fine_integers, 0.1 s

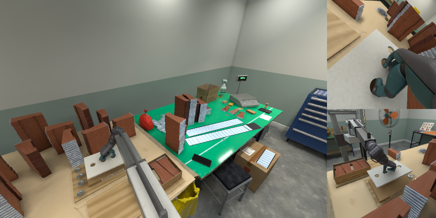R 789 -72 110, -1 -1 -100, 18 98 -1, 12, tips 17 23 105, 17 69 105, 7 32 76, -8 29 69, -16 30 59. Base. Camera 20 107 904, 63 -62 -48, -70 -71 0
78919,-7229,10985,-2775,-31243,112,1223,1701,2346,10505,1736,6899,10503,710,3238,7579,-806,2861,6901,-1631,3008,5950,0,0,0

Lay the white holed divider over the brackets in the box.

73818,-10352,11080,-2760,-31202,91,10,1761,2873,10263,1837,6251,10235,709,3138,7179,-806,2761,6501,-1631,3108,5750,23,3,1
